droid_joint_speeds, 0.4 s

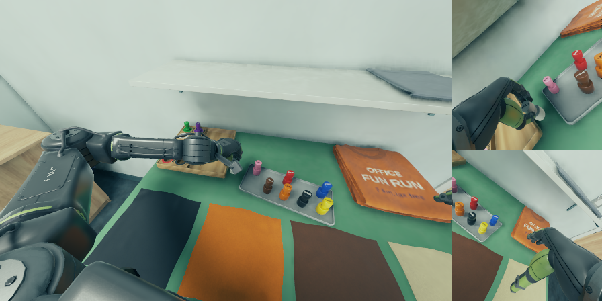R joints 30 126 -19 133 103 -48 34, 342 -359 224, 0 0 -100, 100 0 0, 96, tips 15 -12 123, 21 106 124, 4 106 125, -13 107 122, -28 104 102. L joints 83 52 -89 128 36 -64 70, 483 119 99, 25 -9 -96, -92 29 -27, 20, tips 15 -27 124, 23 -61 125, 6 -62 125, -10 -43 56, -22 -42 51. Torso joints 333. Base. Head 18 42. Camera 100 26 509, 71 23 -67, 31 -95 0

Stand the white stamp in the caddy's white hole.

[0.00, 0.00, 0.00, 0.00, -0.01, 0.01, 0.01, 0.00, 0.000, 0.000, 0.000, 0.000, 0.000, 0.000, 0.000, 0.000, 0.000, 0.000, 0.000, 0.000, 0.000, 0.000, 0.000, -0.01, 0.28, 0.02, -0.23, 0.07, 0.26, -0.17, 0.95, 0.000, 0.000, 0.000, 0.000, 0.000, 0.000, 0.000, 0.000, 0.000, 0.000, 0.000, 0.000, 0.000, 0.000, 0.000, 0.002, 0.000, 0.000, 0.000, 0.00, 0.00]
